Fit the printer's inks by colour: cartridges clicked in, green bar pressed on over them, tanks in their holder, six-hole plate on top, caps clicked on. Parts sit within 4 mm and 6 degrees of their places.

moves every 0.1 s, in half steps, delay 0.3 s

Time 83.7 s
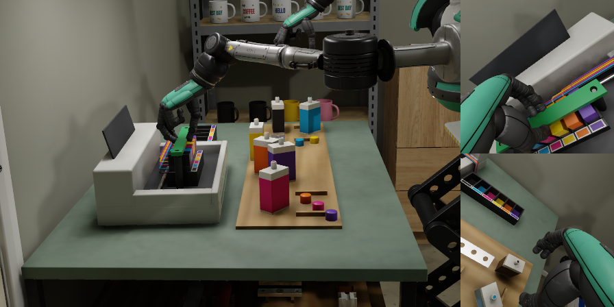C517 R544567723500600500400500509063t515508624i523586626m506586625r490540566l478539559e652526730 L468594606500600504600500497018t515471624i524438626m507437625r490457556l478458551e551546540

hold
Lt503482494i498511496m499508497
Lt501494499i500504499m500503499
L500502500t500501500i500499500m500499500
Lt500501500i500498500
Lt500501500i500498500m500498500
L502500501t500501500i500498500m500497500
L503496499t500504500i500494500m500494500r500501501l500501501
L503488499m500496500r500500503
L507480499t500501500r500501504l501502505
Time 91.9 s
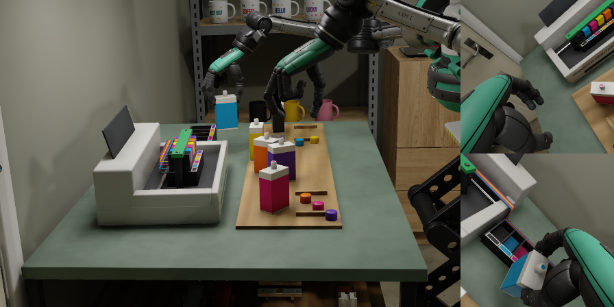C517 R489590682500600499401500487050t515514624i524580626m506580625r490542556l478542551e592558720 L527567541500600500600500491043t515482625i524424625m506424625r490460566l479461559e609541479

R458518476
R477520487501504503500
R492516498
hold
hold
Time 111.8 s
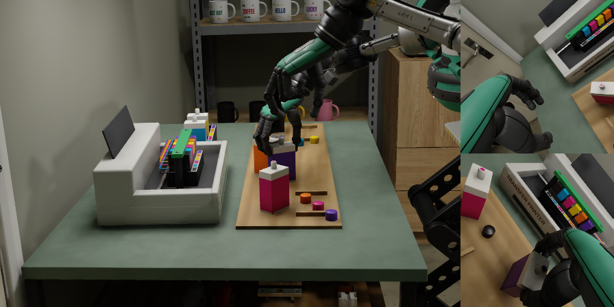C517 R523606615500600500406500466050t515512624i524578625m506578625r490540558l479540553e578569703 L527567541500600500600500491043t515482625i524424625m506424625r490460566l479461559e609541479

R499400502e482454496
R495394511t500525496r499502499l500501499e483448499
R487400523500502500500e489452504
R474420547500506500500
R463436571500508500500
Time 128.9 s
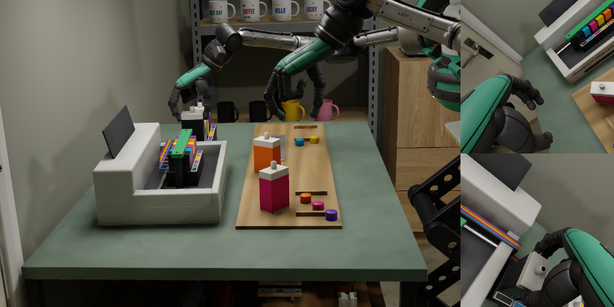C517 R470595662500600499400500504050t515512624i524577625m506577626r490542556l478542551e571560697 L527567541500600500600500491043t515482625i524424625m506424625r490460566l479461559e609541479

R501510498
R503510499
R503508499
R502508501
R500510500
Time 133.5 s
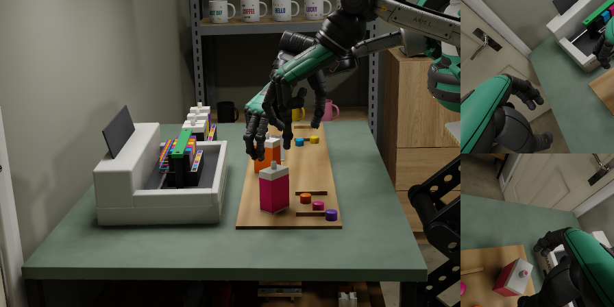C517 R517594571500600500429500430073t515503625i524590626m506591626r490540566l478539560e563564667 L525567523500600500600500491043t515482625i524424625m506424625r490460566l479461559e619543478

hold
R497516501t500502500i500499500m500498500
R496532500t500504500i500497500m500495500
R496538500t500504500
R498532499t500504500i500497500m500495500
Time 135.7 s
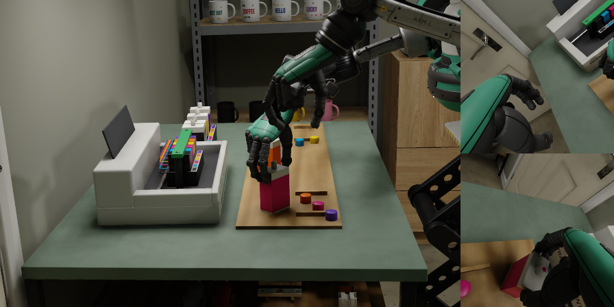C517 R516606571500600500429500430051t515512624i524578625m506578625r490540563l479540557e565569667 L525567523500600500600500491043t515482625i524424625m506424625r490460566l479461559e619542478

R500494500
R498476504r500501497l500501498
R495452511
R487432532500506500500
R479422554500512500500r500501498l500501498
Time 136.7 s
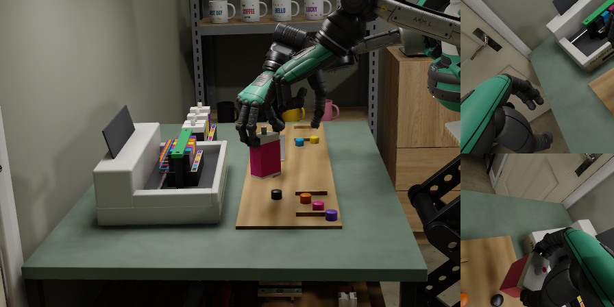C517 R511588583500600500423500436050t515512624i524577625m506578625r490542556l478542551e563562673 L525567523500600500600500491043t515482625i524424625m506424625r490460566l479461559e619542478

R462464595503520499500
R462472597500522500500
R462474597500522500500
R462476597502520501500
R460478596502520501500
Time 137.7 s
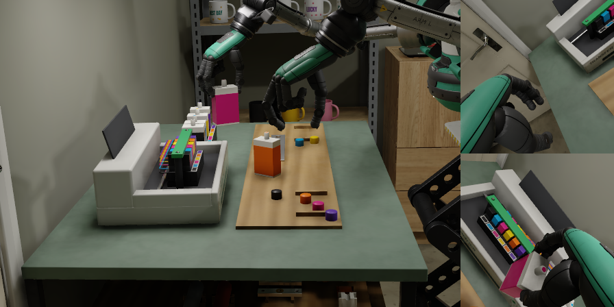C517 R491572633500600500405500469050t515512624i524577625m506577625r490543556l478542551e570554696 L525567523500600500600500491043t515482625i524424625m506424625r490460566l479461559e619542478

R461494599502522501500
R461498599502522501500
R461504599500522500500
R462514597500524500500
R464526591502522501500
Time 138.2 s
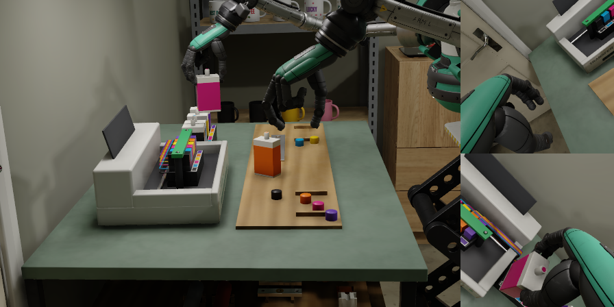C517 R480571658500600501401500488050t515512624i524577625m506577625r490543556l478542551e573552702 L525567523500600500600500491043t515482625i524424625m506424625r490460566l479461559e619543478

R474552570502514501500e506510505
R484576543502508501500e510522507
R493582519e510530507
R499572506e509530504
R501552498e507522503
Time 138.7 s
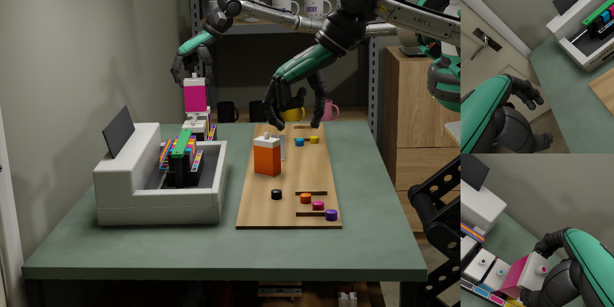C517 R471579680501600501400500505050t515512624i524577625m506577625r490543556l478542551e574552703 L525567524500600500600500491043t515482625i524424625m506424625r490460566l479461559e619543478

R501534498
R503520499
hold
hold
hold
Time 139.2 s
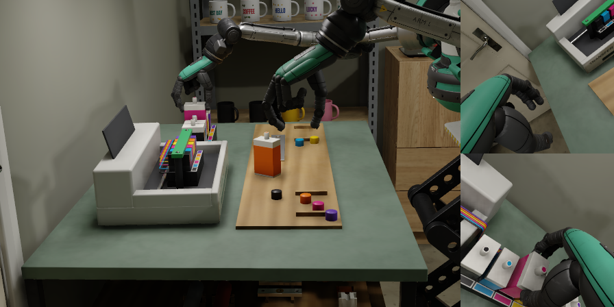C517 R471594682500600501400500506050t515512624i524577625m506577625r490543556l478542551e575558704 L525567523500600500600500491043t515482625i524424625m506424625r490460566l479461559e619543478

hold
R500500500499498502500
R502504501
R502508501
R502508501
R500510500t503525496
R500510500
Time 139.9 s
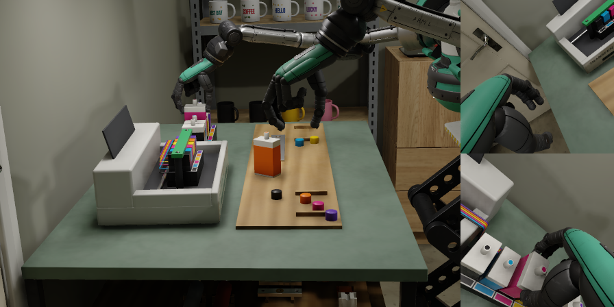C517 R471595682499600501400499505050t515512624i524577625m506577625r490543556l478542551e576559705 L525567523500600500600500491043t515482625i524424625m506424625r490460566l479461559e619543478

R501510498
R501508498
R500510500
R500510500
R500510500
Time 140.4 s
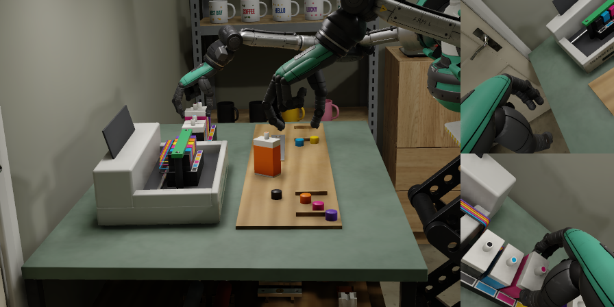C517 R471598682499600501400499505050t516512625i524577626m506577625r490543556l478542551e576560705 L525567524500600500600500491043t515482625i524424625m506424625r490460566l479461559e619543478

R500510500
R502510501
R501510498
R501510498
R500508500
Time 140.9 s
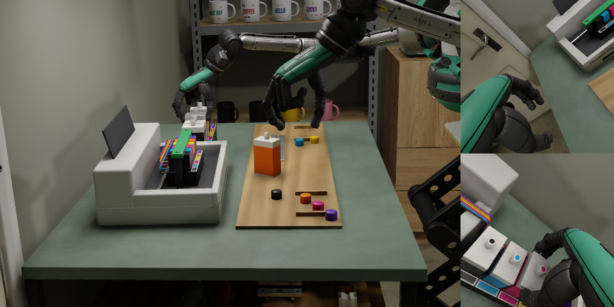C517 R471601682499600501400499505050t516512625i524577626m506577625r490543556l478542551e577562704 L525567523500600500600500491043t515482625i524424625m506424625r490460566l479461559e619543478

R502508501
R500508500
hold
hold
hold
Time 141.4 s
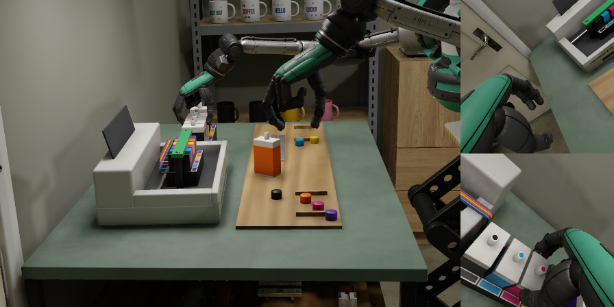C517 R471604682499600501400499505050t516512624i524577625m506577625r490543556l478542551e577563704 L525567523500600500600500491043t515482625i524424625m506424625r490460566l479461559e619543478

R501500498t501519498i499491499m500491498
R500496500t500507500i500497500m500497500
R500496500t500499500i500501500m500501500
R500492500t500499500i500501500m500501500
R502472496t500499500i500502500m500502500
R506450492t500498500i500502500m500502500
R518436471498506504500t500495500i500507500m500506500r500499501l500499501
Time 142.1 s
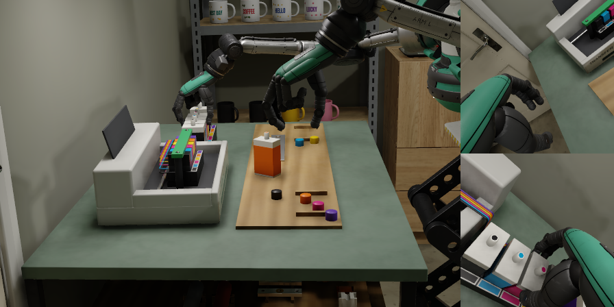C517 R470604682499600501400499505053t516510625i524578626m506578626r490543556l478542551e577563704 L525567523500600500600500491043t515482625i524424625m506424625r490460566l479461559e619543478

R530436445497512505500t500491500i500511500m500511500r500499502
R537444429495516506500t500495500r500498506l501498505e506488511
R542452420492516507500r500499504l501499503
R545464417493516506500r500497504l501499506
R550474417492516503500r500499505
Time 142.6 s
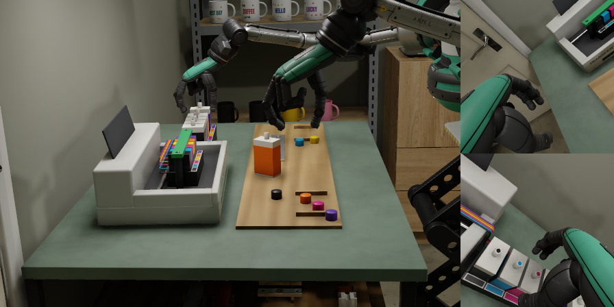C517 R474592676497600500400497509066t515505625i524586626m506585626r490542557l478541552e577560706 L525567523500600500600500491043t515482625i524424625m506424625r490460566l479461559e619543478

R554484417494518499500l500499504
R560490418495520497500r500501503l500500502
R563496421497522496500
R567502427499524493500e479500470
R571510434502526490500e477500465
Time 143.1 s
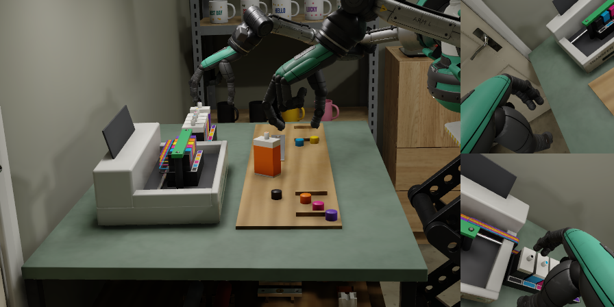C517 R486583655492600495403494525073t515503625i524591626m506591626r490540564l479539559e577560705 L525567523500600500600500491043t515482625i524424625m506424625r490460566l479461559e619543478

R572516441502528490500e477506459
R569524446504530491500e477512454
R564530453506528492500e477504459
R551536462506522492500e481496469
R535536472504516495500e488490479
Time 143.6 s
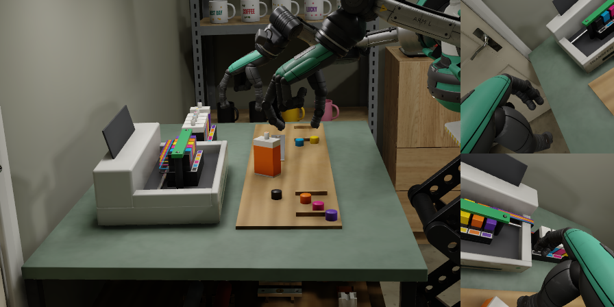C517 R504585637496600495411498546073t515503625i524591626m506591626r491540566l479539560e572561698 L525567523500600500600500491043t515482625i524424625m506424625r490460566l479461559e619543478

R520534485e493492490
R510528493501502498500e498496499
R503520499
hold
hold
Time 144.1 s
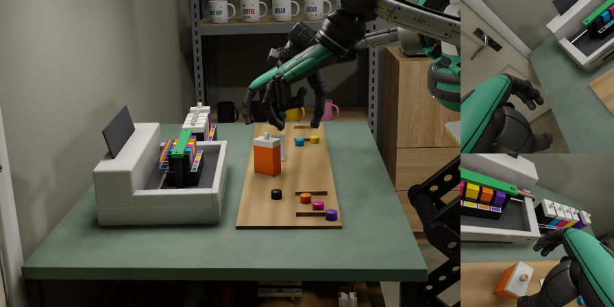C517 R516593628499600500421499561073t515503625i524591626m506591626r491540566l479539560e568561691 L525567523500600500600500491043t515482625i524424625m506424625r490460566l479461559e619542478

hold
R501516503t500502500i500499500m500497500e500492504
R500534504t500504500i500497500m500495500e501488507
R498540504500502500500i500496500e503498504
R500536500t499504500m500495500e503508499
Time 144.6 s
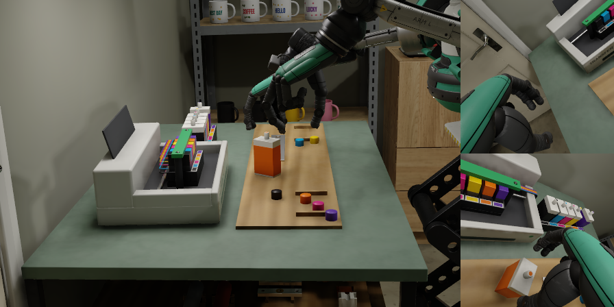C517 R516596628500600500421500561073t515503625i524591626m506591626r491540566l479539560e568561691 L525567523500600500600500491043t515482625i524424625m506424625r490460566l479461559e619543478

R501528498t499504500i500496500m500495500
R500518500i500496500m500495500
R500508500t500504500i500496500m500495500
R502504501t500504500i500496500m500495500
Rt500504500i500495500m500494500
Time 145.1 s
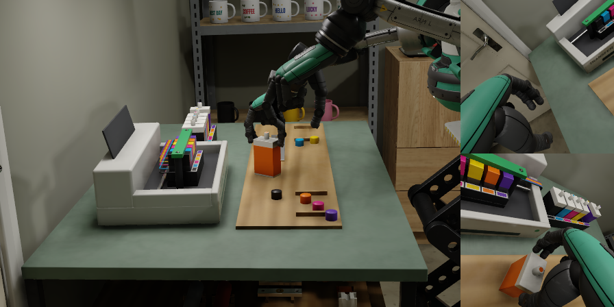C517 R516604628500600500421500561062t515508625i524586626m506584626r491540566l479539560e569561692 L525567523500600500600500491043t515482625i524424625m506424625r490460566l479461559e619542478

Rt500499500i500495500m500499500
Ri500495500
Ri500498500
Rt501510499i499497499m500494498l500500499
Rt501519498i499493499m500490498r500500497l500500497
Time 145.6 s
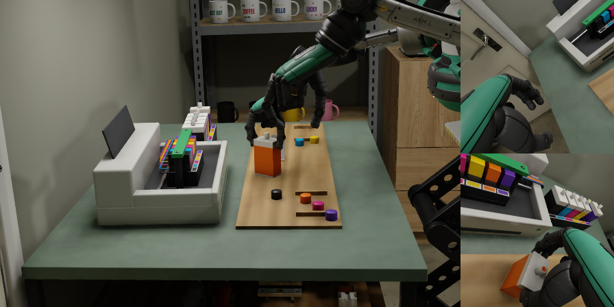C517 R516606628500600500421500561054t515510625i524579626m506579626r491540566l479539560e569562692 L525567523500600500600500491043t515482625i524424625m506424625r490460566l479461559e619542478

Rt502526496i499489498m500488497l501500497
Rt501524496
Rt501525496i499488498m499487497r499500497l501501498
Rl501500498
Rr500500497l500500498
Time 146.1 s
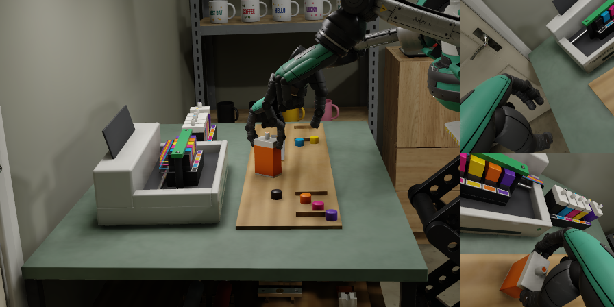C517 R516606628500600500421500561051t515512624i524578625m507577625r491540563l479539557e569562692 L525567523500600500600500491043t515482625i524424625m506424625r490460566l479461559e619542478

Rr500501497l500500498
hold
R499496502r500501497l500501498
R497476505
R491454514500498500500
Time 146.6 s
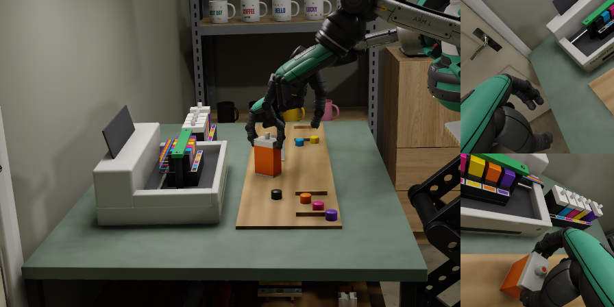C517 R516606628500600500421500561050t515512624i524577625m506577625r490541559l479540554e569562692 L525567523500600500600500491043t515482625i524424625m506424625r490460566l479461559e619542478

R477438531499490502500r500501499l500501499
R464432549497484501500
R453434562496478503500
R446440568496476505500
R445448571497476505500e530470549
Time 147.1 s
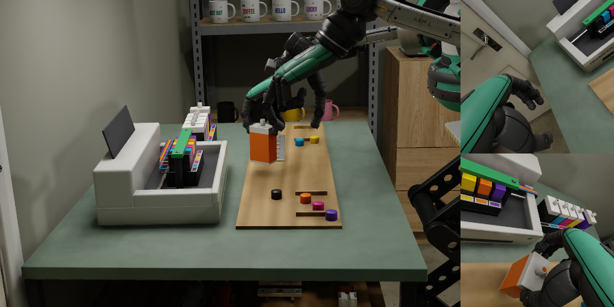C517 R513596633499600499418500558050t515512624i524577625m506577625r490542557l478541552e570559694 L525567523500600500600500491043t515482625i524424625m506424625r490460566l479461559e619542478

R443450575497476505500
R444454578499478506500
R444458582499478506500
R446462587502480505500
R446466592503480504500
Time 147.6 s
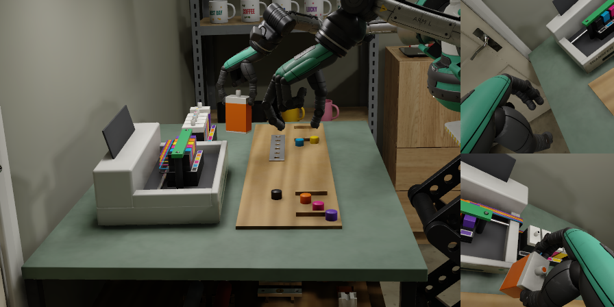C517 R498582651497600496408498539050t515512624i524577625m506577625r490542556l478542551e576551707 L525567523500600500600500491043t515482625i524424625m506424625r490460566l479461559e619542478

R450472594504482502500
R451476596504482500500
R454482598505482498500e503484504
R456490599506482496500
R459504598504482495500
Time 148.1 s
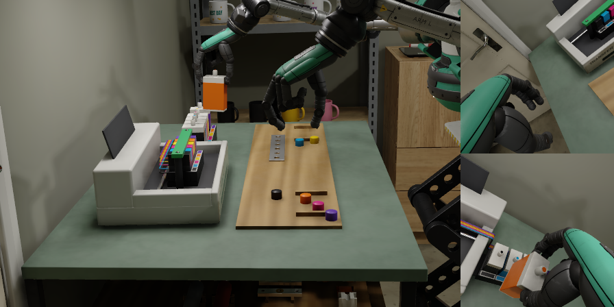C517 R484573674495600497403496522050t515512624i524577625m506577625r490542556l478542551e581548713 L525567523500600500600500491043t515482625i524424625m506424625r490460566l479461559e619542478

R462520591503480495500
R471552566504486495500
R483576536503492499500
R493582515
R498572504
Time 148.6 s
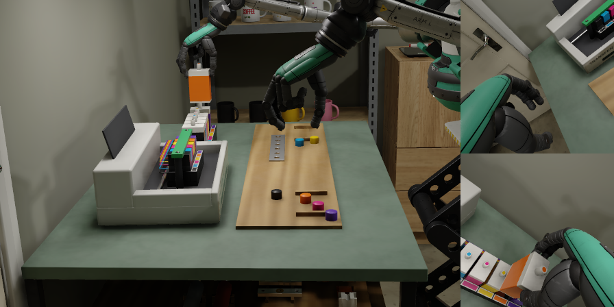C517 R473575699499600500400499505050t515512624i524577625m506577625r490542556l478542551e580546711 L525567524500600500600500491043t515482625i524424625m506424625r490460566l479461559e619542478

R501554498
R503536499t500525496r499501499l500500499
R503516499
R501504498
hold
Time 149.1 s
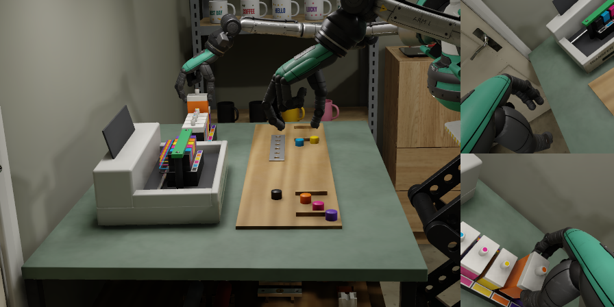C517 R471593702500600501400499503050t515512624i524577625m506577625r490542556l478542551e579553710 L525567524500600500600500491043t515482625i524424625m506424625r490460566l479461559e619542478

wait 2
R502500501500502500500
R503504499
R503508499502502501500e502496505
R503510499
R502508501
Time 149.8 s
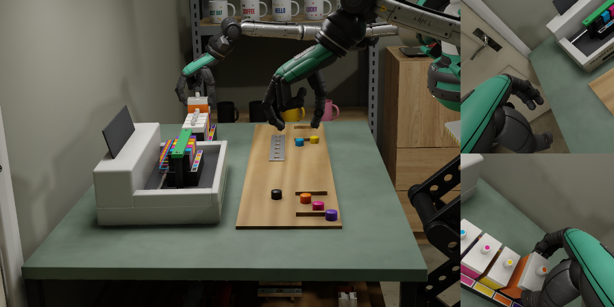C517 R471594702499600501400499504050t514512624i524577625m506577625r490543556l478542551e580554710 L525567524500600500600500491043t515482625i524424625m506424625r490460566l479461559e619542478

R500508500
R500510500
R500510500
R500510500
R500508500
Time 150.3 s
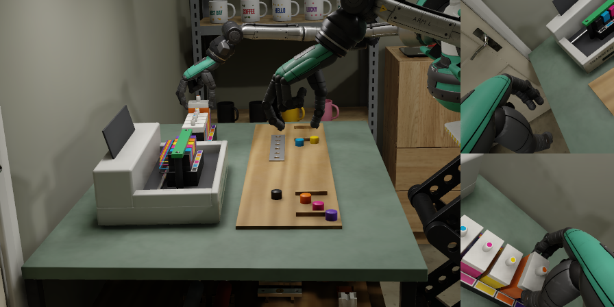C517 R472597702499600502400499505050t514512624i524577625m506577625r490543556l478542551e580554711 L525567524500600500600500491043t515482625i524424625m506424625r490460566l479461559e619543478

R501510498
R503510499t502525496
R502510501
R501508503
R500508500
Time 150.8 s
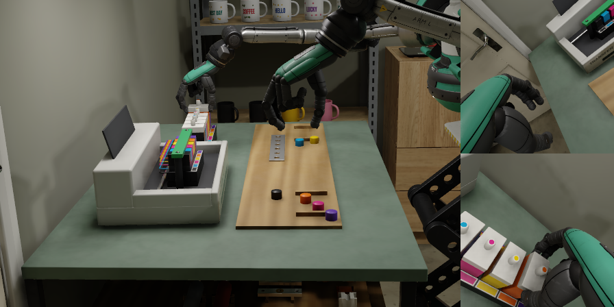C517 R472600702499600502400499505050t514512624i524577625m506577625r490543556l478542551e580556711 L525567523500600500600500491043t515482625i524424625m506424625r490460566l479461559e619543478

R501510498
R501510498
R500508500
R500504500
hold
